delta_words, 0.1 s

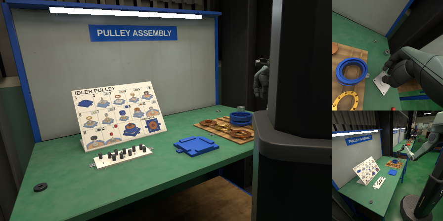R 486 197 1024, 0 100 4, 0 -4 100, 15, tips 19 39 149, 32 73 151, 8 71 150, -13 48 76. Base. Camera 352, -2 23 97, 100 7 0

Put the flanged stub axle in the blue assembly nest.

R right 36 down 6 away 25 cw 1 open 29t500485500i499513499m500516500r500500503 B500500500
